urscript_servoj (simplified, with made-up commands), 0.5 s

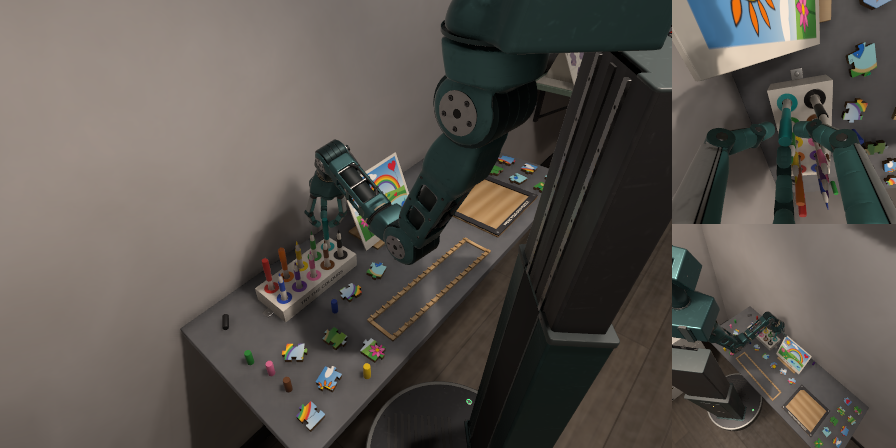R joints 46 13 101 -14 -78 -146, 380 -318 143, 13 6 -99, -21 98 3, 26, tips 0 -21 152, 19 11 153, -18 11 152. Torso joints 786. Base. Camera 204 564 873, 12 -76 -64, -99 -11 -7
servoj([0.7996, 0.2344, 1.7651, -0.2469, -1.3645, -2.5525])
rq_move(210)
set_thumb([0.000, -0.021, 0.152])
set_index([0.019, 0.011, 0.153])
set_middle([-0.018, 0.011, 0.152])
set_torso([0.786])
set_base([0.000, 0.000, 0.0000])

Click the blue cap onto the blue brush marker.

servoj([0.7999, 0.2486, 1.8055, -0.2441, -1.4166, -2.5660])
set_thumb([0.000, -0.022, 0.152])
set_middle([-0.019, 0.010, 0.152])
set_base([0.000, 0.000, -0.0003])
